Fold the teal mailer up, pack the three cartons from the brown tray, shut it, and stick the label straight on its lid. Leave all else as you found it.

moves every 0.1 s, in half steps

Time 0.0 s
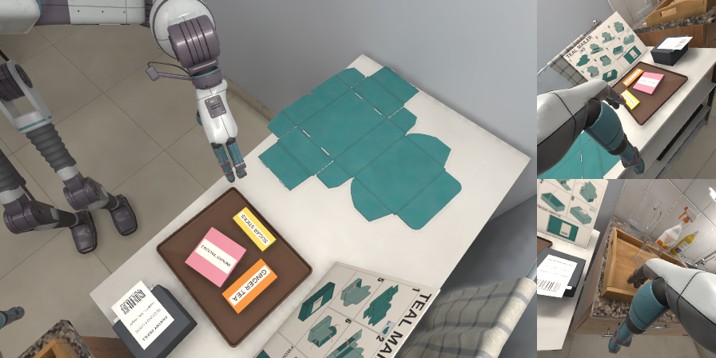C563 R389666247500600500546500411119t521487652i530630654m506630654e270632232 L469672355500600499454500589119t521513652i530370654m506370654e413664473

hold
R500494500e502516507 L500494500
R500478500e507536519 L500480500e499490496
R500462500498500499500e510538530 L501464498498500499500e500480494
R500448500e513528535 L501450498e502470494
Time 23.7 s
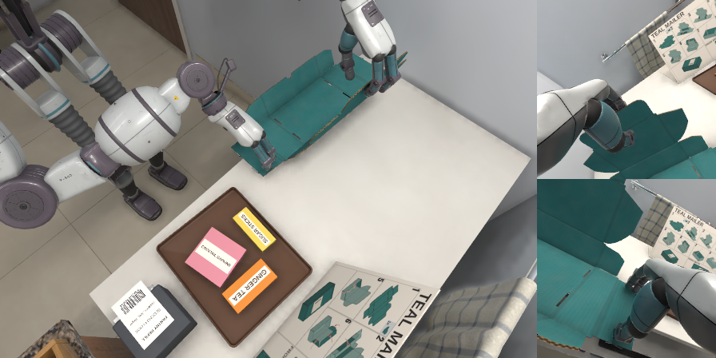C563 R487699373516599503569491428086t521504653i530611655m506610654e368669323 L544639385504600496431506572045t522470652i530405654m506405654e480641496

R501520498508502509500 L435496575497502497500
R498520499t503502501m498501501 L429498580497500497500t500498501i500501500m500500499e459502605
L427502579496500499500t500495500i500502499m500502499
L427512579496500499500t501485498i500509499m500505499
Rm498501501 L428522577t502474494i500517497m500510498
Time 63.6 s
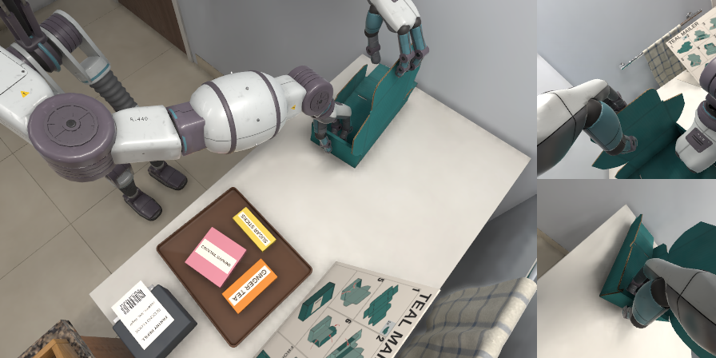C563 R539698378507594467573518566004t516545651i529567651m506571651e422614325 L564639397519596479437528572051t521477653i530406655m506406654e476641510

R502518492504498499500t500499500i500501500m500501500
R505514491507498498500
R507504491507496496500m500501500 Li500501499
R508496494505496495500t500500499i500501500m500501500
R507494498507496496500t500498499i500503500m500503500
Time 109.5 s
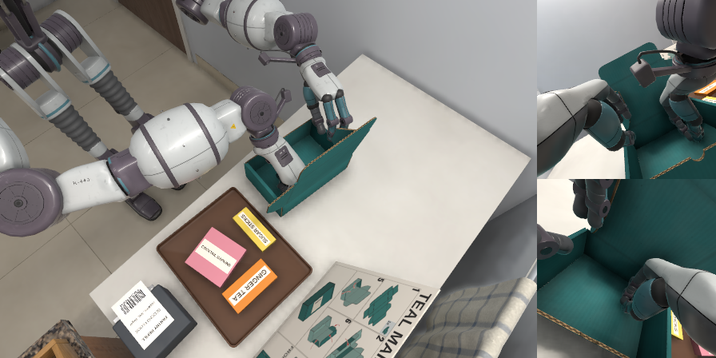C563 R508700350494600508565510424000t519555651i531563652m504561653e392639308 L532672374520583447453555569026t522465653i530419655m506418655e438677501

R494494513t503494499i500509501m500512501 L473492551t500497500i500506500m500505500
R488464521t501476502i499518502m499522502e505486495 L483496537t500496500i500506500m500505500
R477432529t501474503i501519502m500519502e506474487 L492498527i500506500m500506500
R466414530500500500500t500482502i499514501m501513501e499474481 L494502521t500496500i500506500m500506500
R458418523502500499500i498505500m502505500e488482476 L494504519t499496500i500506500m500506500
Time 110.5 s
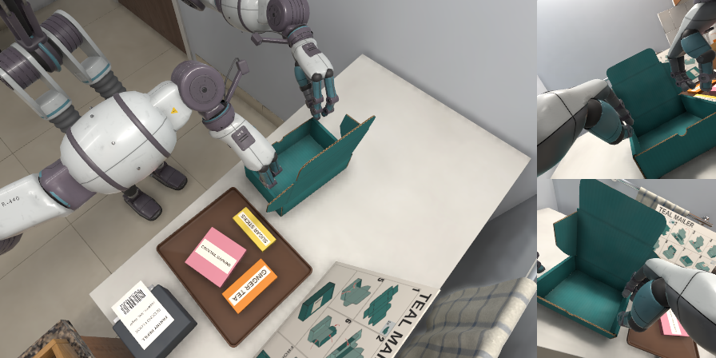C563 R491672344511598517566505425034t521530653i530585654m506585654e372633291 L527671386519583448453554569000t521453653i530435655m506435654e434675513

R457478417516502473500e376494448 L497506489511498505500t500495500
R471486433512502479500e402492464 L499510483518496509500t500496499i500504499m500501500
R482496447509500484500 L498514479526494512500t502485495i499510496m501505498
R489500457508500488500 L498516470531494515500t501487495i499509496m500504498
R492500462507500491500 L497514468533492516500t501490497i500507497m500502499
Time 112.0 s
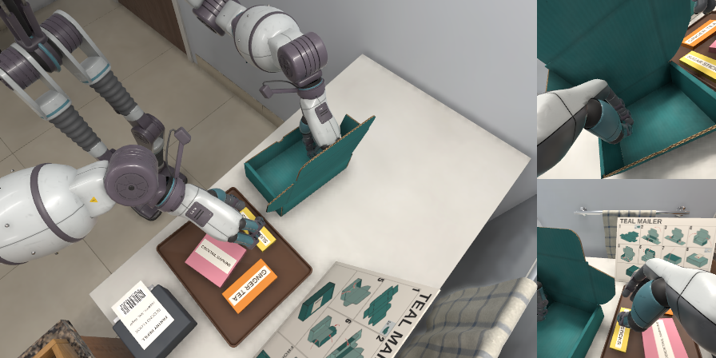C563 R486669314541585533565498424034t521530653i530585654m506585654e337631280 L526691369493599508435489576000t521450652i531436655m506437654e456669477

R527508493502500494500 L507550490
R526510491504500495500 L506538493
R527508491504500495500 L504530495
R524508490502502494500 L503526497i499502499
R516506496 L501520498
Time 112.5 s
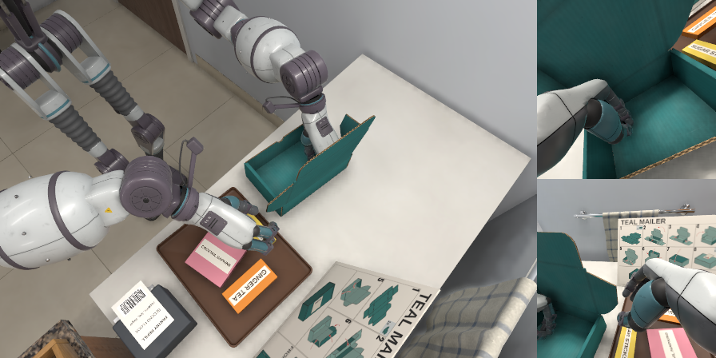C563 R494671312545582535565497424034t521530653i530585654m506585654e340633282 L528699367494600507435490576000t520451652i530438653m506437654e455670475

R507506498 L499520502
hold
Li500498501
hold
Lt502491498i500502500m500501500
Lt503477492i500510496m500506498
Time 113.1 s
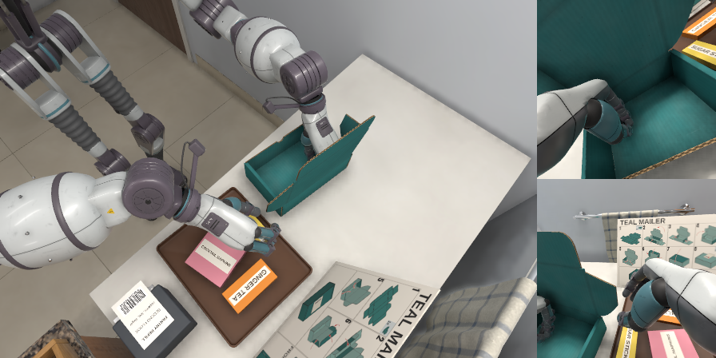C563 R494671311546582535565496424034t521530653i530585654m506585654e341634282 L528699366494600507435491576000t520452653i530439653m506438654e454670475

R505500497 Lt505465484i499518491m501510495
Lt506465484i498519490
Lt507466484i498520490m501508495
Lt507466484
hold
R509500505503500503500 L498518501503500503500
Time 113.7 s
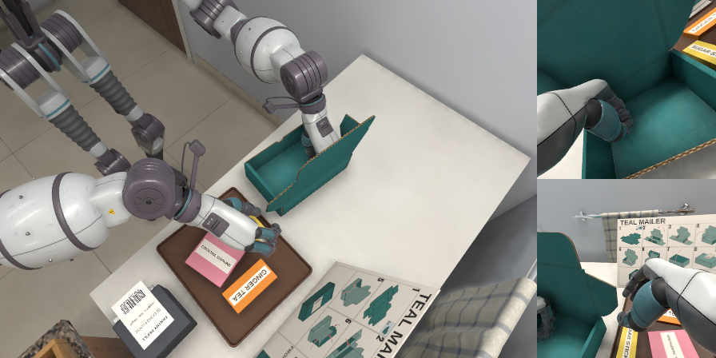C563 R494671311546582535565496424034t521530653i530585654m506585654e341634282 L528699366494600507435491576000t519448652i530440653m507439653e454671475

R519500514507500506500 L499518502
R527500520509502507500 L499520502503500505500
R531502521510502509500e542496506
R523502521507502506500 L499518502505500505500
R508500515
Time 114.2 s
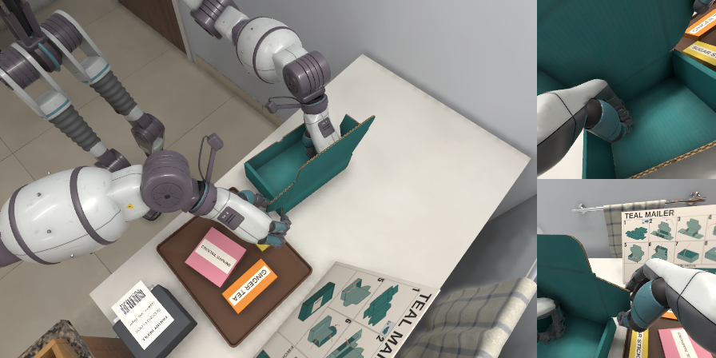C563 R500671316542582540564505423034t521530653i530585654m506585654e349634283 L528699366491599508435488575000t519448652i530440653m507439653e455670474

R490502514 L499518502503502505500t505473487i499515492m499506496
R482498512497500497500 L497518503503502505500t504480491i500510495m499504498
R474500518491500495500 L501518504t504487494i502505497m499501499
R469502529487500494500 Lt503494498i503501500m500498501
R468506541481496494500 Lt501502500i500495502m499496502
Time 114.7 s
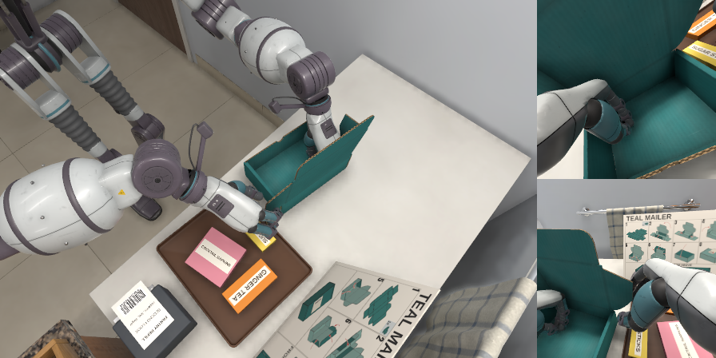C563 R494671321544583535563499423034t521530653i530585654m506585654e344637284 L528700366488599509436486576000t519449652i531440652m506439653e456669473

R474504549473490492500e488510505
R488504551467488491500 Li501495502
R503504549465490492500 Li501495502
R517504549464492494500i501497500
R527502543464494494500
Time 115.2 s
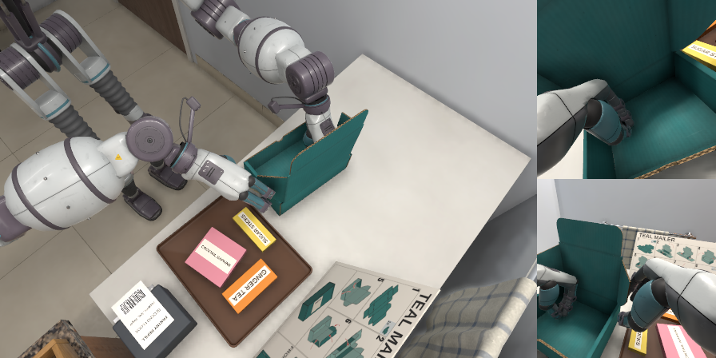C563 R491671332548587513568473432034t521530653i529585654m506585654e346641287 L528699366489599509436486576000t519452652i531440653m505439653e456669473

R535502539464498496500e556520529
R542502535464506496500e569520534 Li501494502m500497501
R550506529463512498500 L498518501501500502500
R556514522465516500500 Lt501499499
R557518510470518502500i501502500 Lm500498501
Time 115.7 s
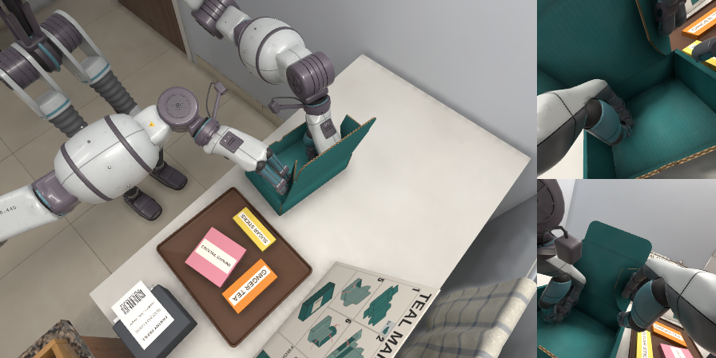C563 R502672339550585482563450440034t521530653i530583654m506585654e363647297 L528699366488599509436485576000t519452652i531440652m505438653e456669473

R557520496476516504500i501503501
R557520483482514503500e563502535 Lt501499500m500499501
R557518477487512502500i500502501e556496529
R543516479491510502500e540496522
Ri500503500
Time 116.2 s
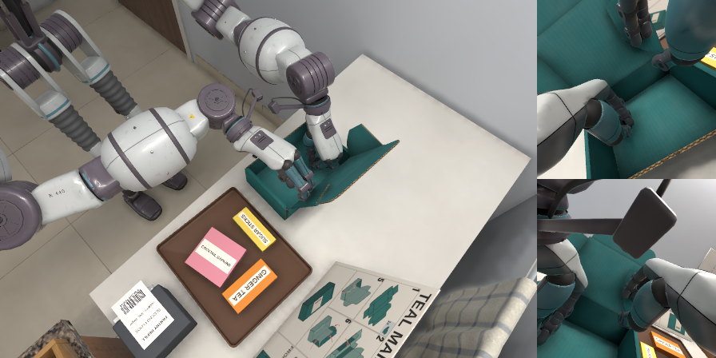C563 R514675335545581463556442441033t521530653i530583655m506585654e378648306 L528699366488599509436486576000t519452651i531438653m505437653e456669473

R493504502501498502500 Lt502487495i500505498m501504498
R466496517508492500500i500505500 Lt504474489i499513494m501508496
R448488529511490499500t500503500i500497500m500497500 Lt505471486i499516492m501509495
R441484539509490498500t500505500i499496500m500496500e458504480 L496518505t503480491i499509495m501506497
R439482547506494500500m500496500e469504485 Lt502490495i496500500m500503499
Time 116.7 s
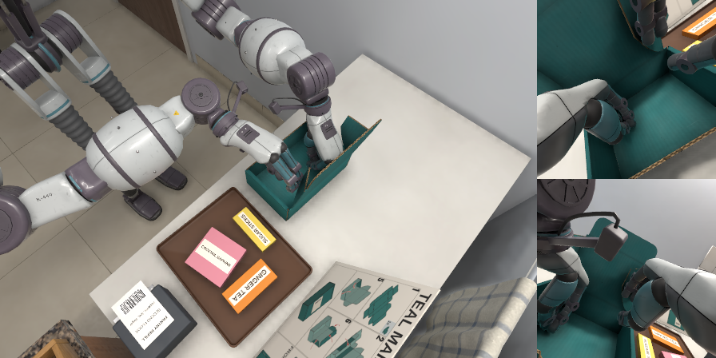C563 R505673341548583470559445441029t521533653i530582654m506583654e371650303 L528700366488599509436485576000t520444649i535444651m506438652e456669473

R440484551t500504500i500496500m500496500e478508496 Lt501498499i497496502m500501501
R460470547503500505500t500503500i500496500m500496500e501504504 Lt501505501i498493503m499499502
R495438532502502507500t500503500i500496500m500496500e535488510 Lt501507502i500492503m499498502
R530410513504506514500t500504500i500496500m500496500e568470511 Lm499497502
R550400492509510519500t500504500i500496500m500496500e587454515
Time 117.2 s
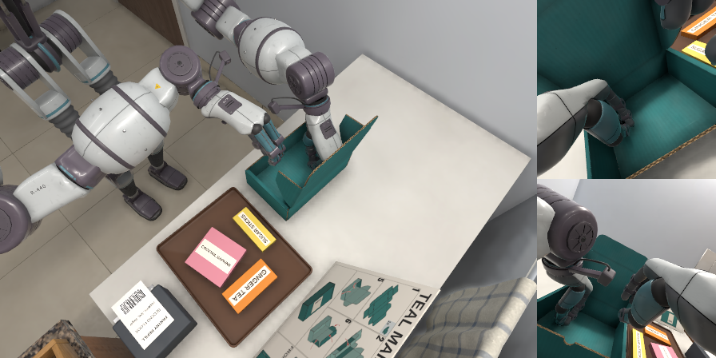C563 R499660350544585472560449439018t521538653i530576654m506576654e375648304 L528700366488599509436485576000t518449650i532440652m505438652e456669473

R560394480510512524500t500504500i500496500m500496500e595444517 Li502492503
R563394476510512524500t500504500i500496500m500496500e596436519
R563400475510512524500t500504500i500496500m500496500e593432523
R565406469508512521500t500504500i500495500m500495500e585432522 Lt501503500
R569422462508508517500t500504500i500495500m500495500e571436520
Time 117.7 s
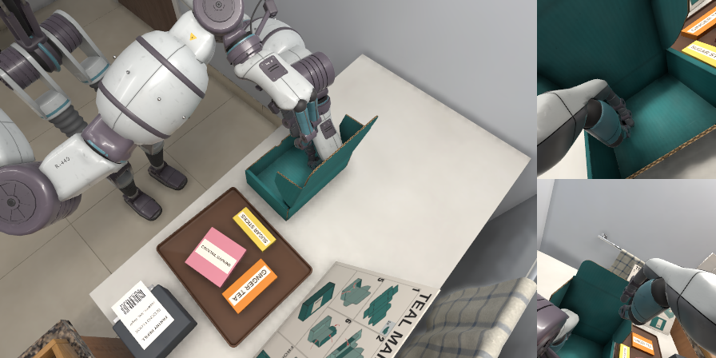C563 R514633344523594477561467428005t522544653i530570655m506570654e399631309 L528700366488599509436485576000t518452650i532440652m505438652e456669473

R576446451505506512500t500504500i500495500m500495500e556444516 Lm500497502
R562468457t500504500i500496500m500496500e537460510
R532488476500502500500t500504500e513482504 Lt502488496i501500500m500502500
Rt500501500m500499500 Lt504475490i500508496m501506498
Rt501509497i500493497m500497498 Lt505472488i500511495m501507497
